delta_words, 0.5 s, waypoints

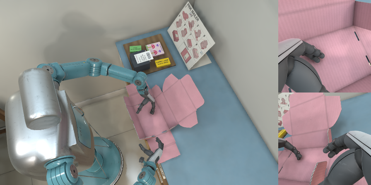R 7 1240 299, -41 47 78, 91 20 36, 86, tips 15 -4 124, 21 98 126, 4 97 126. L -13 1296 501, -31 60 -74, -74 -64 -21, 96, tips 15 12 123, 21 -105 124, 4 -106 125. Base. Camera 1354, -4 90 44, 100 4 0

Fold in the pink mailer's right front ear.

R right 50 down 20 near 10 tipnear 28 ccw 6 tipright 13 open 4t500498500i500502500m500501500 L left 6 down 10 tipleft 2 close 1t500499500i500500500m492490498 B500499500
